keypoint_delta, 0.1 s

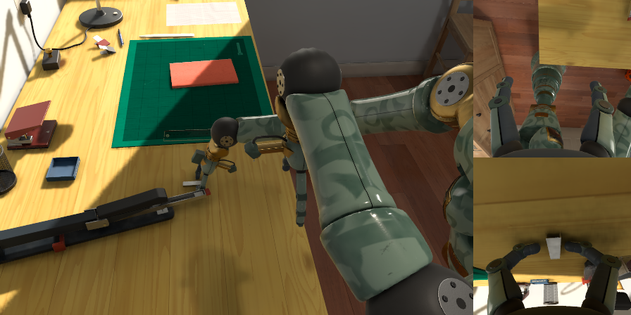R -88 741 716, -42 91 -4, 9 -1 -100, 24, tips 0 -17 84, 0 18 85. L 80 415 391, 0 100 0, -9 0 100, 83, tips 0 50 96, 0 -49 97. Camera 740, 1 67 74, 100 -1 0

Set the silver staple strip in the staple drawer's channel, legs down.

R500501500501500491499500507t500504500i500495500 L500500500
